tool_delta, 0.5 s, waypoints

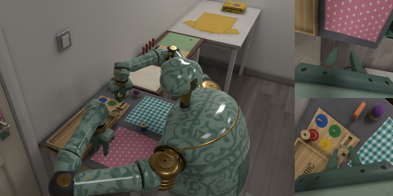R -137 912 1211, -11 97 23, 92 1 38, 30. L -179 872 795, 0 100 -1, 89 -1 -46, 36. Base. Camera 1004, 1 60 80, 100 -1 0

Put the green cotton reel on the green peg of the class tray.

R568471519509506467470 L500499501 B500500500
